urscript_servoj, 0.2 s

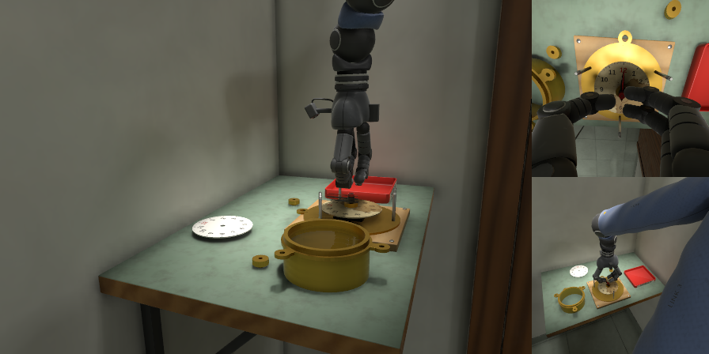R joints 135 15 -128 112 -52 32 -133, 683 -11 81, 0 0 -100, 71 -70 0, 10, tips 0 -18 157, 15 15 159, -15 15 159. Torso joints 451. Base. Camera 41 374 279, 92 -31 -23, -33 -94 -3
servoj([2.3632, 0.2656, -2.2404, 1.9527, -0.9029, 0.5534, -2.3178])
rq_move(237)
set_thumb([0.000, -0.018, 0.157])
set_index([0.015, 0.015, 0.159])
set_middle([-0.015, 0.015, 0.159])
set_torso([0.451])
set_base([0.000, 0.000, 0.0000])

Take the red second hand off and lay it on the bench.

servoj([2.3633, 0.2661, -2.2401, 1.9535, -0.9028, 0.5526, -2.3166])
rq_move(236)
set_thumb([0.000, -0.018, 0.159])
set_index([0.015, 0.017, 0.160])
set_middle([-0.015, 0.016, 0.161])
set_base([0.000, 0.000, 0.0006])
